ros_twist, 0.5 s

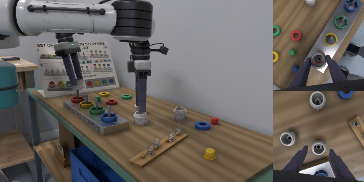R 484 -259 82, 0 0 -100, -56 -83 0, 67. L 403 53 132, 13 -20 -97, -83 -56 0, 49. Base. Camera -78 -865 344, 65 72 -25, 75 -67 0

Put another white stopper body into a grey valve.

right_twist: {linear: {x: 0.000, y: 0.000, z: -0.010}, angular: {x: 0.00, y: 0.00, z: 0.00}}
right_gripper: {position: 0.067}
left_twist: {linear: {x: -0.003, y: 0.001, z: -0.027}, angular: {x: 0.00, y: -0.01, z: -0.01}}
left_gripper: {position: 0.038}
cmd_vel: {linear: {x: 0.000, y: 0.000}, angular: {z: 0.000}}
